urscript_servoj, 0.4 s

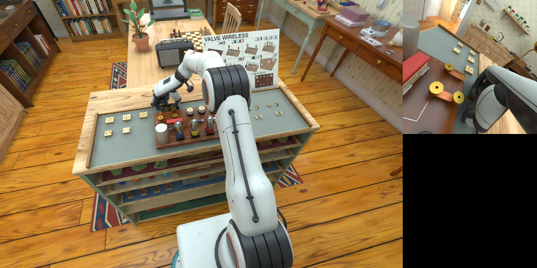R joints 0 49 67 24 75 -121, 746 152 4, 1 5 -100, 18 98 5, 8, tips 24 44 153, 25 86 155, 9 61 101, -14 57 90, -30 55 81. Torso joints 461. Base. Camera 17 139 673, 62 -14 -77, -23 -97 0
servoj([-0.0057, 0.8538, 1.1717, 0.4161, 1.3073, -2.1140])
rq_move(240)
set_thumb([0.024, 0.044, 0.153])
set_index([0.025, 0.086, 0.155])
set_middle([0.009, 0.061, 0.101])
set_ring([-0.014, 0.057, 0.090])
set_little([-0.030, 0.055, 0.081])
set_torso([0.461])
set_base([0.000, 0.000, 0.0000])

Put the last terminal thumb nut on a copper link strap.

servoj([-0.0149, 0.8767, 1.0670, 0.3010, 1.5004, -2.2274])
rq_move(255)
set_thumb([0.025, 0.052, 0.152])
set_index([0.026, 0.078, 0.153])
set_middle([0.009, 0.062, 0.094])
set_ring([-0.014, 0.058, 0.084])
set_little([-0.030, 0.057, 0.076])
set_base([0.000, 0.000, -0.0003])
